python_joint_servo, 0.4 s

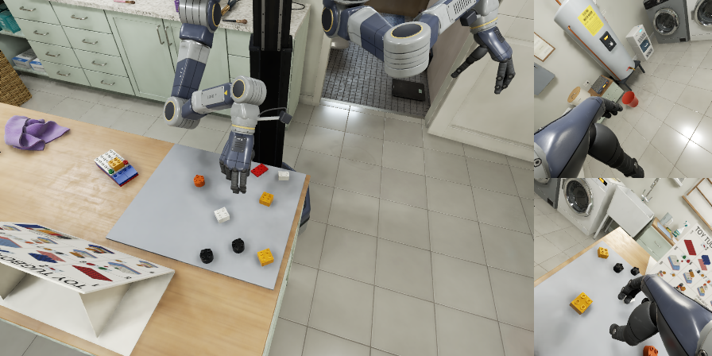R joints 13 41 -57 102 3 -104 56, 495 -57 84, 1 -1 -100, 98 -20 1, 45, tips 15 17 125, 24 76 125, 7 77 125, -10 40 66, -21 39 60. L joints 22 99 73 106 -67 -95 -74, 242 590 260, 0 0 -100, -62 -78 -1, 96, tips 15 12 123, 21 -106 124, 4 -106 125, -13 -107 122, -28 -104 102. Torso joints 588. Base. Camera 1008 10 702, -65 0 -76, -3 100 2
right.servo_j([0.231, 0.717, -1.001, 1.788, 0.057, -1.809, 0.985])
right.gripper.move(0.045)
right.move_thumb(0.015, 0.017, 0.125)
right.move_index(0.024, 0.076, 0.125)
right.move_middle(0.007, 0.077, 0.125)
right.move_ring(-0.010, 0.040, 0.066)
right.move_little(-0.021, 0.039, 0.060)
left.servo_j([0.377, 1.734, 1.266, 1.859, -1.176, -1.657, -1.283])
left.gripper.move(0.096)
left.move_thumb(0.015, 0.012, 0.123)
left.move_index(0.021, -0.106, 0.124)
left.move_middle(0.004, -0.106, 0.125)
left.move_ring(-0.013, -0.107, 0.122)
left.move_little(-0.028, -0.104, 0.102)
torso.move(0.588)
base.move(0.000, 0.000, 0.000)

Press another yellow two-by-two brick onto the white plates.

right.servo_j([-0.042, 0.800, -0.957, 1.529, 0.013, -1.841, 1.277])
right.gripper.move(0.044)
left.servo_j([0.376, 1.734, 1.266, 1.863, -1.176, -1.658, -1.286])
torso.move(0.589)
